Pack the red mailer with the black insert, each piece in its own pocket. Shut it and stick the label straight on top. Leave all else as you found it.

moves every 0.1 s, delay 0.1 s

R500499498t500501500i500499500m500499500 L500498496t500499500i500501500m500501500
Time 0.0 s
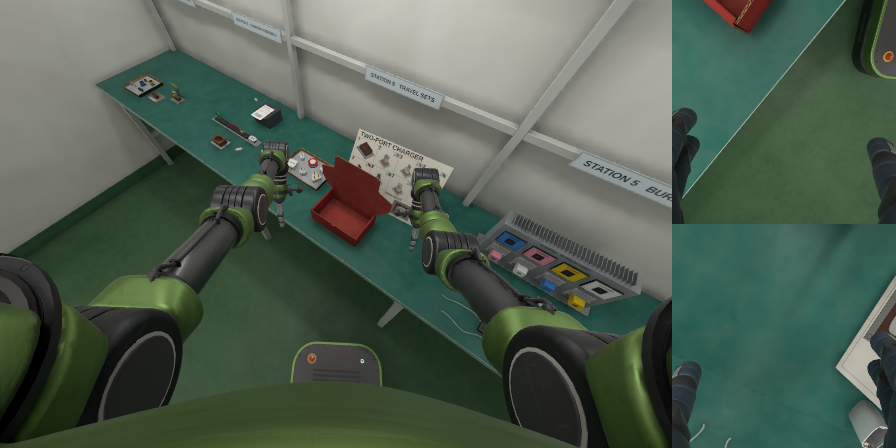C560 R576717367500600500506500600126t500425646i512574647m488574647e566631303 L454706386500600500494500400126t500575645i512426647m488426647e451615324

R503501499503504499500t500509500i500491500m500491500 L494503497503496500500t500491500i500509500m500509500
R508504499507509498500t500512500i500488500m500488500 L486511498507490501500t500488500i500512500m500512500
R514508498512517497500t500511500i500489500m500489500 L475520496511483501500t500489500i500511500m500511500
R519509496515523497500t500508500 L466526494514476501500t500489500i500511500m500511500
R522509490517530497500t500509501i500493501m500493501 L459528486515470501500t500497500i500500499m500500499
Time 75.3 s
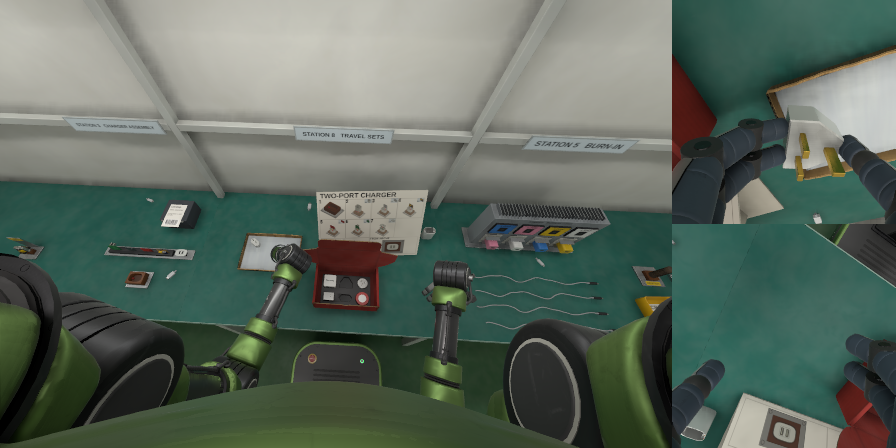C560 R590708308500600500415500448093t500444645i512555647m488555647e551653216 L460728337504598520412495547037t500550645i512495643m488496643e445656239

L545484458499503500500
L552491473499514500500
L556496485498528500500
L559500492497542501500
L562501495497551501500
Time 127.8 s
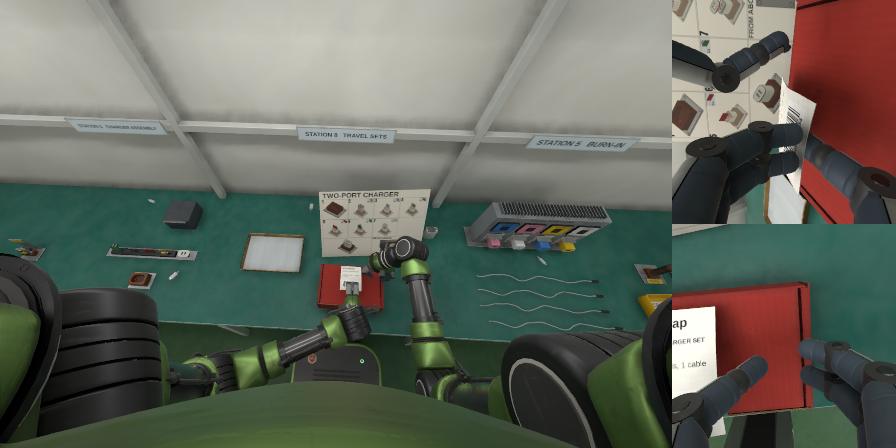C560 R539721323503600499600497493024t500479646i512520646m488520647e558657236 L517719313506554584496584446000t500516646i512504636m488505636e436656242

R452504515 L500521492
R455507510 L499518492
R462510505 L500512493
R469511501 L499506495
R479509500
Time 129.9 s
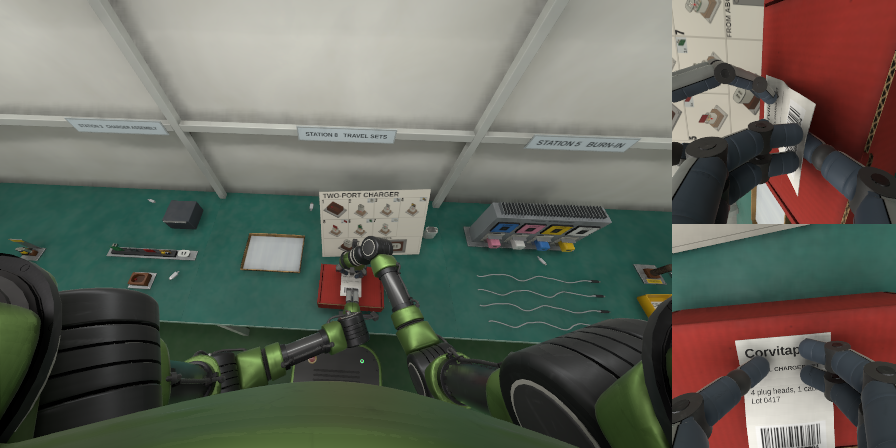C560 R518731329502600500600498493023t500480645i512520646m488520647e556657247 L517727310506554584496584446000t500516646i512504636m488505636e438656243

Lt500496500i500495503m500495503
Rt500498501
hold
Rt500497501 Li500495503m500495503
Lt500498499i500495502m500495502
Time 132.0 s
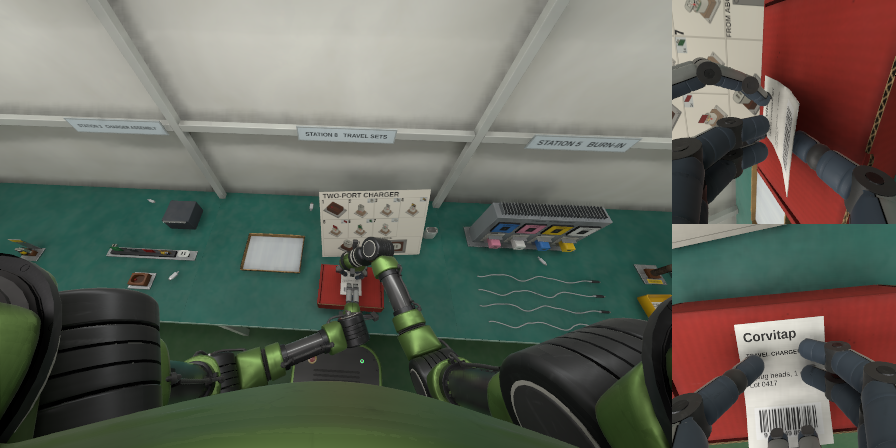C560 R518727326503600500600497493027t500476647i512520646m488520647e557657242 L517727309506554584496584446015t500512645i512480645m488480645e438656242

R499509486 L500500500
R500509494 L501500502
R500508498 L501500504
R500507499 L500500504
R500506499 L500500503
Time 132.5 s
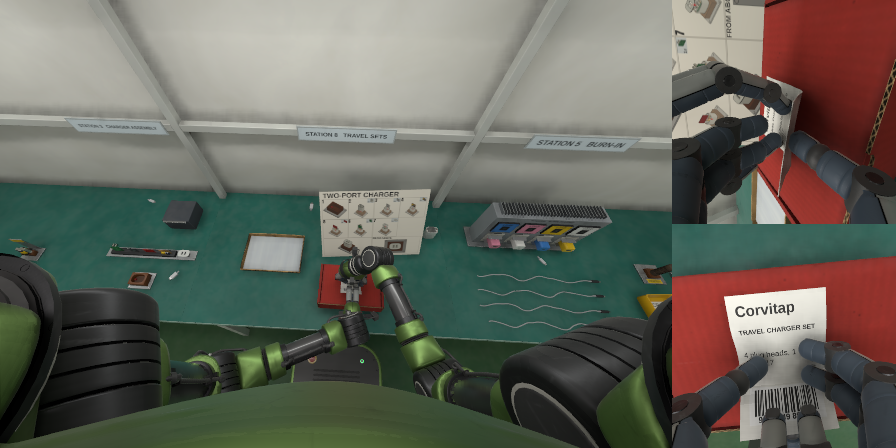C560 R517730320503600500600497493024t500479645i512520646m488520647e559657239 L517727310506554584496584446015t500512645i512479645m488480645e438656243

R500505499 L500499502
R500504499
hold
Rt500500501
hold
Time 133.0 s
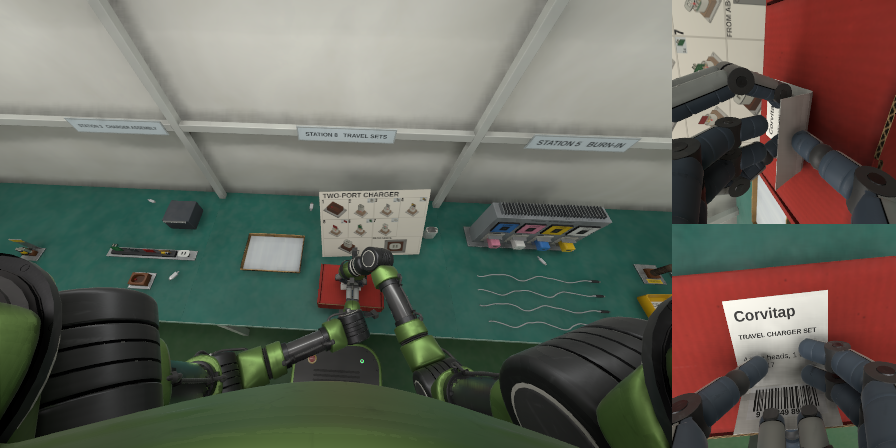C560 R517731320503600499600497493024t500479645i512520646m488520647e558657239 L517727311506554584496584446018t500515646i512479645m488480645e438656243

R500502499m500499499
Rt500499501m500499500 Lt500496499
hold
hold
Rt500498501
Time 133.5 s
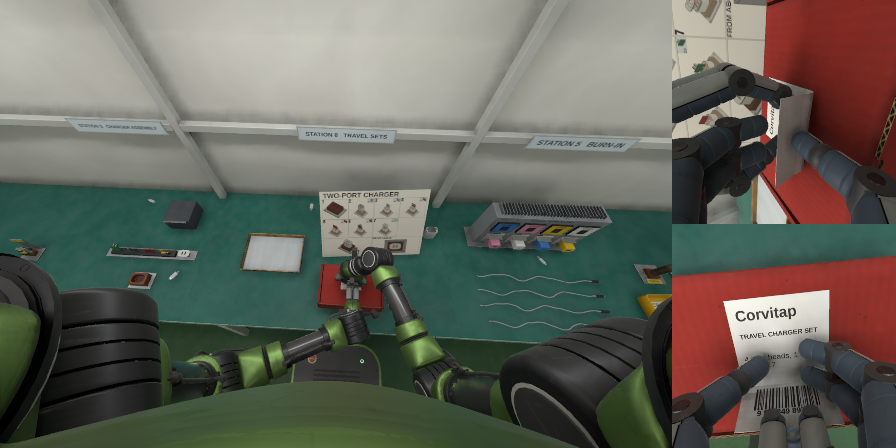C560 R517731321502600500600498493023t500480645i512520646m488520647e559657239 L517727312506554584496584446018t500514646i512479645m488480645e439656243

hold
hold
hold
Rt500497501
hold
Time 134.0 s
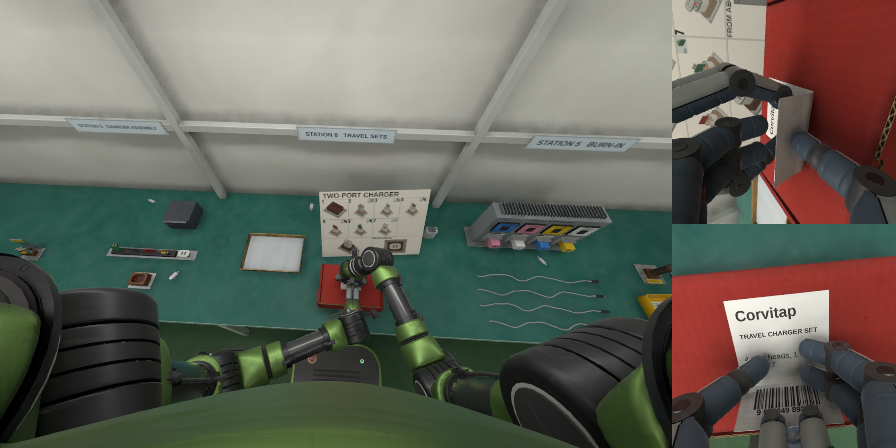C560 R517731321502600500600498493023t500480645i512520646m488520647e558657239 L517727311506554584496584446017t500514646i512479645m488480645e438656243

hold
hold
hold
Rt500497501
hold
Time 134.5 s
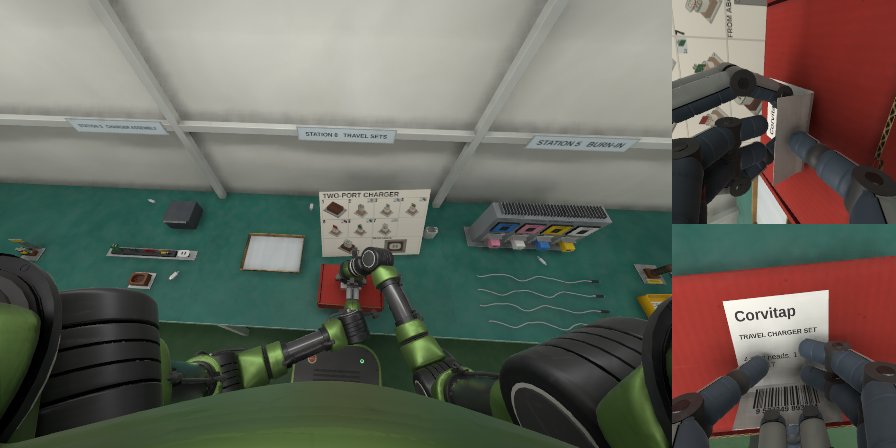C560 R517731321502600500600498493023t500479645i512520646m488520647e558657239 L517727312506554584496584446015t500512646i512479645m488480645e438656243

Li500500501m500500501
hold
Rt500497501
Li500500501m500499501
Rt500496501
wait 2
L500500497
L500500495
L499500493
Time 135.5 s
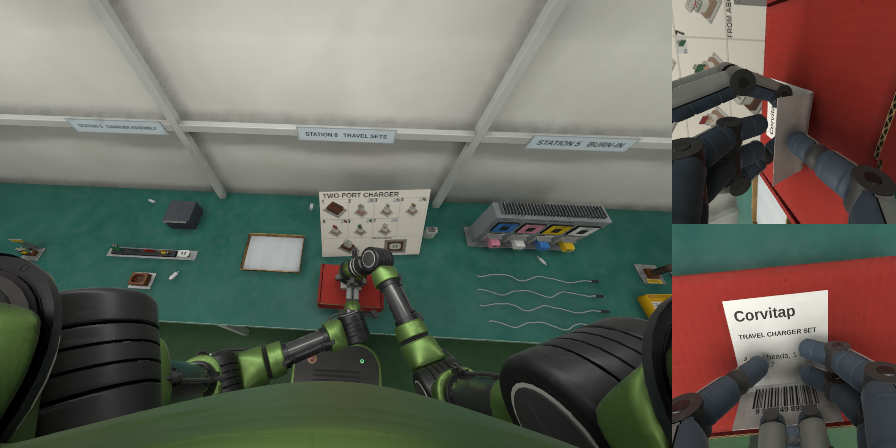C560 R517731321502600500600497493023t500479645i512520646m488520647e558657239 L517727311506554584496584446015t500511645i512479647m488478647e438656243

L499500492
L499500492
L499500491
L499500489
L498499486
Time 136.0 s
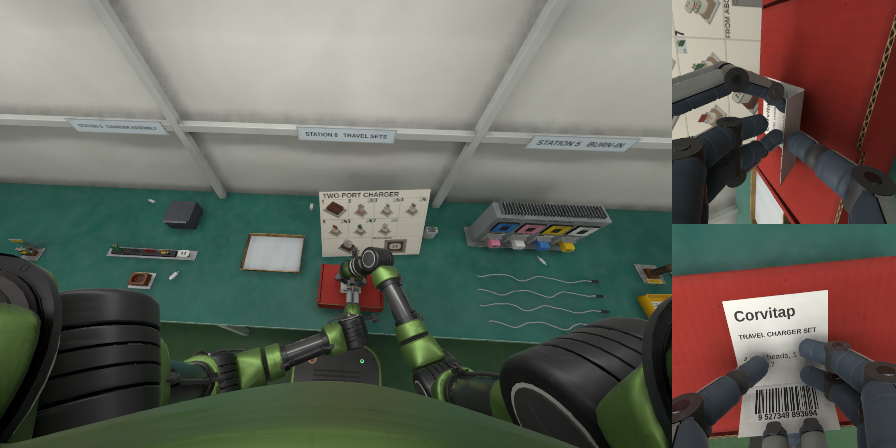C560 R517731321503600500600497493023t500479645i512520646m488520647e558657239 L517727308506554584496584446015t500511645i512479647m488478647e437656243

L498499484
Rt500496501 L499498483
L499496481
L499494481
L499494485
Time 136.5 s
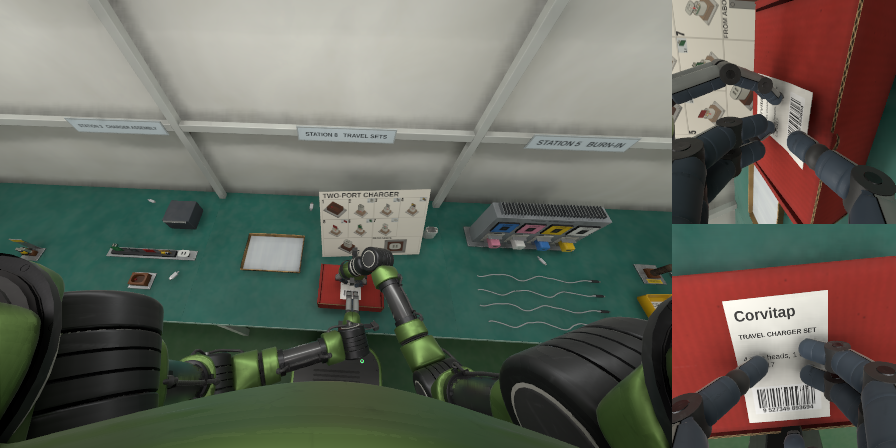C560 R517731321503600500600497493023t500479645i512520646m488520647e558657239 L516727303506554584496584446015t500511645i512479647m488478647e435656243

hold
hold
hold
hold
R500495499 L494496493
R500488497 L486491487
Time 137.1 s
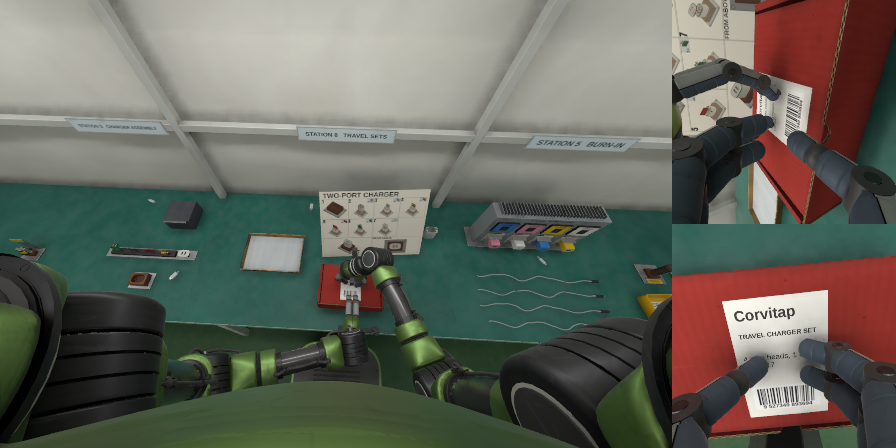C560 R517731321503600500600497493024t500479645i512520646m488520647e558657239 L516725299506554584496584446015t500511645i512479647m488478647e433656244

R499485491 L474485485501498502500
R499487483t500502500 L462481487502496505500
R498492474t500503499 L452478492503493509500
R498497470 L445477496504491511500
R499503474 L441476500505490512500
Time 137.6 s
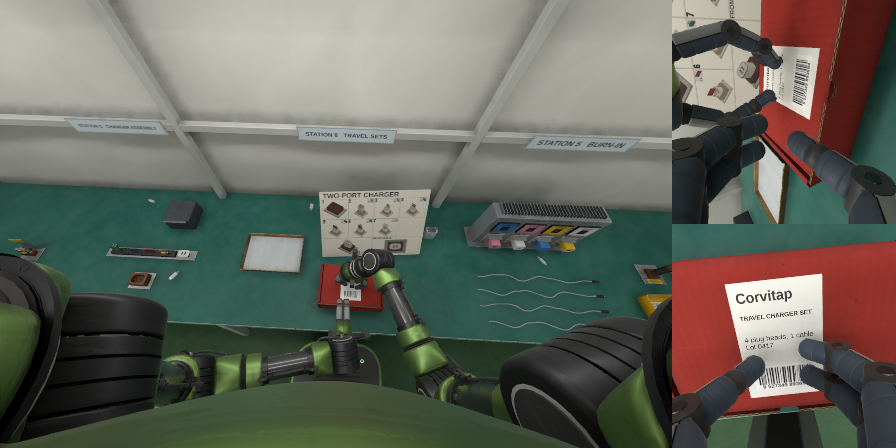C560 R517727316503600500600497493025t500477646i512520646m488520647e560657235 L506720295501553585494584447015t500511645i512479647m488478647e424654243

R500508482t500501500 L439476501505489513500
R500513490 L439476502505489513500
R500514495 L439476502505489513500
R500511498 L442477502505489512500
L447479502505490511500
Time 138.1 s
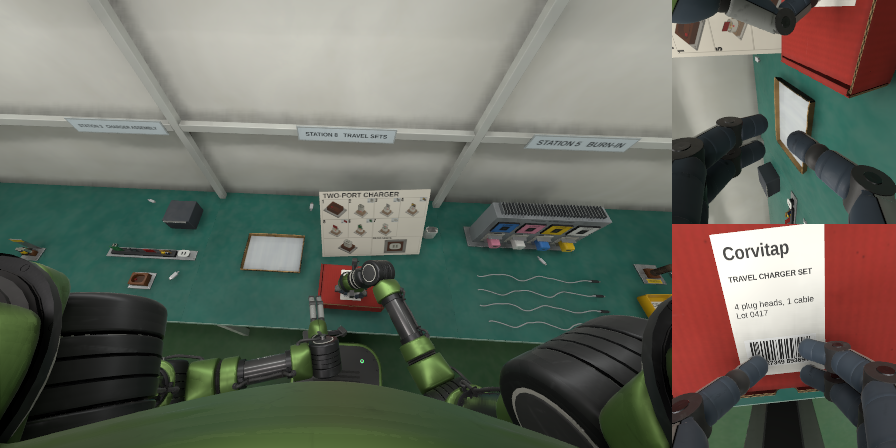C560 R517730310503600499600497493024t500479646i512520646m488520647e562656230 L482711296481547586487586451015t500511645i512479647m488478647e413650240

L458483501504492509500
L470487501503494507500
L483492500
L492496500
hold
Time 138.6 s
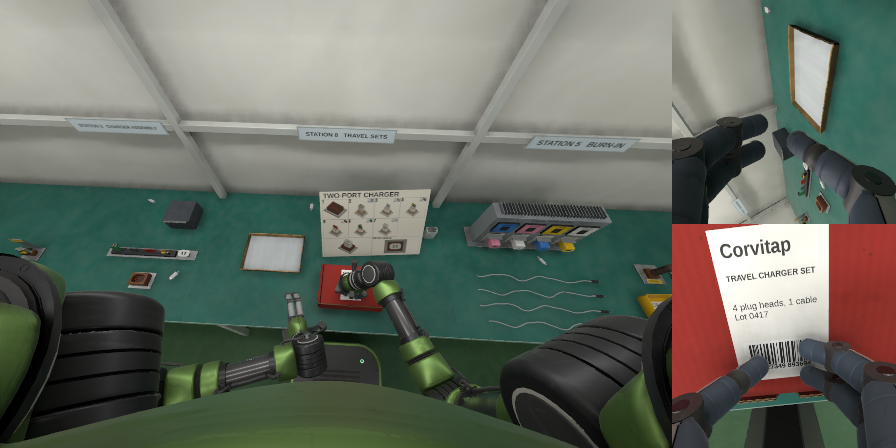C560 R517732310503600500600497493023t500479645i512520646m488520647e562656230 L466704297468540586482586453015t500511645i512479647m488478647e406646237

R500499499
R500491499t500499500
R501482499
R507471499
R515466497
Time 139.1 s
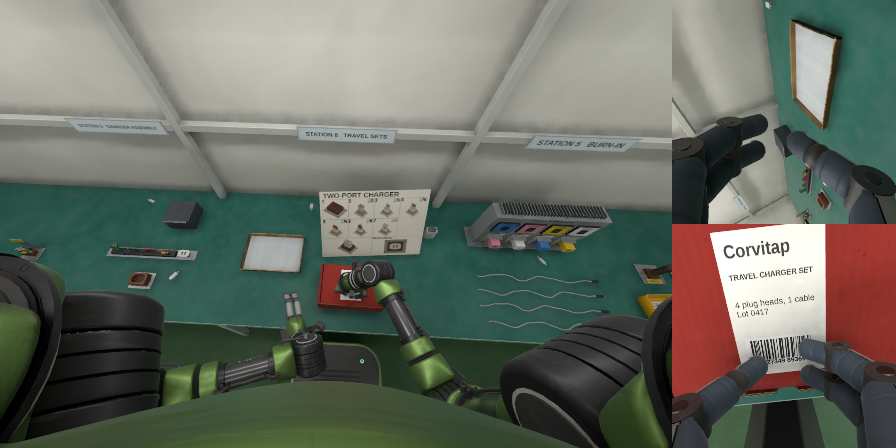C560 R517729310503600500600497493024t500478645i512520646m488520647e562656229 L465704297467539586482586453015t500511645i512479647m488478647e406646236

R530466495
R543469492t500501500
R553472491
R558473490
R560474489
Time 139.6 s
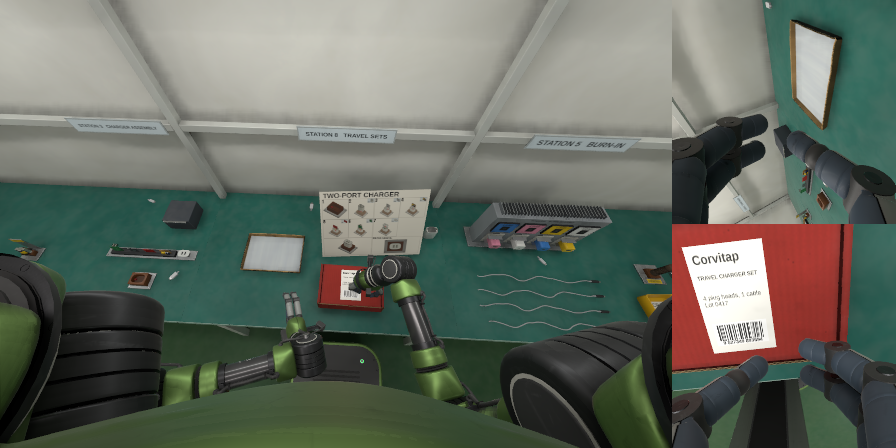C560 R531716307502600500600498493023t500479645i512520646m488520647e562655222 L465704297467539586482586453015t500511645i512479647m488478647e406646236

R560475489
R557477490
R553479491
R542483492
R531487494500500499500
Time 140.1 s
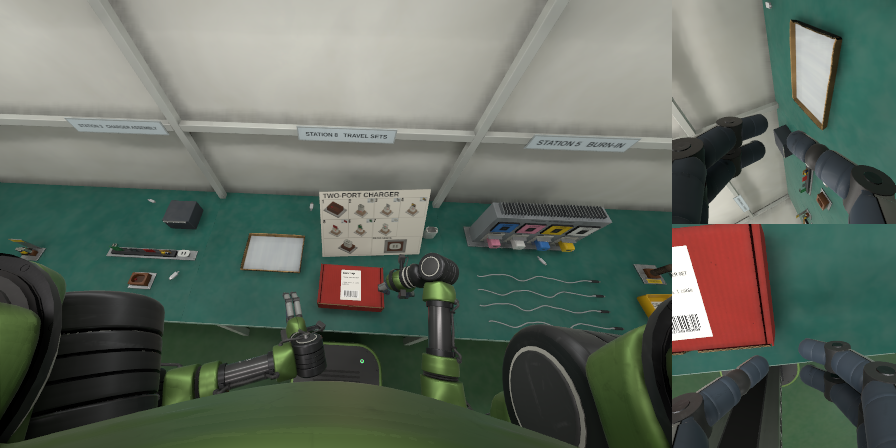C560 R553707304502600500600498493023t500479645i512520646m488520647e555654218 L465704297467539586482586453015t500511645i512479647m488478647e406646236

R519492497
hold
hold
hold
hold
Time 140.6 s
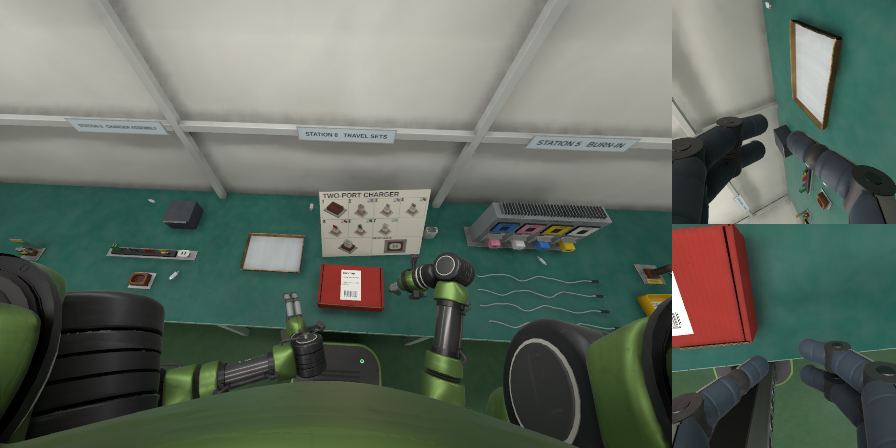C560 R559704303503600500600497493023t500479645i512520646m488520647e552654218 L465704297467539586482586453015t500511645i512479647m488478647e406646236

hold
hold
hold
hold
hold
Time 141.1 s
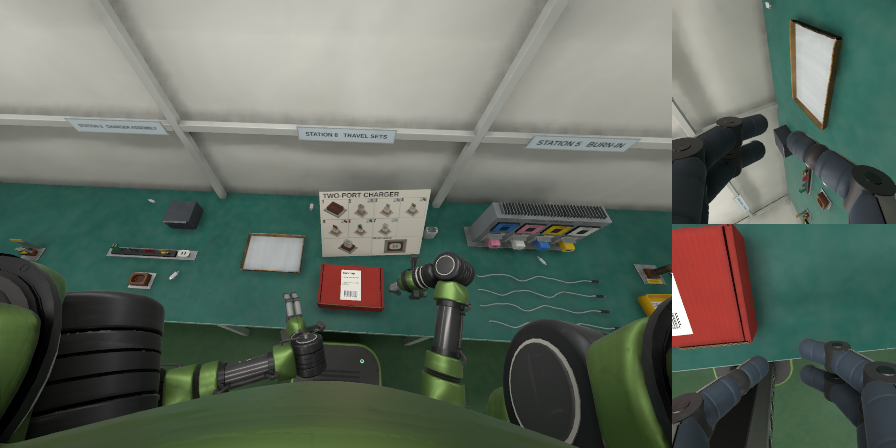C560 R559704303503600500600497493023t500479645i512520646m488520647e552654219 L465704297467539586482586453015t500511645i512479647m488478647e406646236

hold
hold
hold
hold
hold
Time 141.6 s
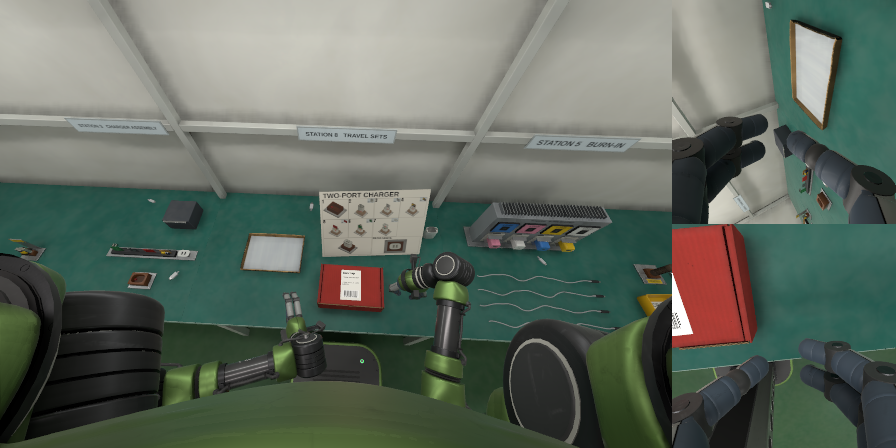C560 R559704303503600500600497493023t500479645i512520646m488520647e552654219 L465704297467539586482586453015t500511645i512479647m488478647e406646236

done
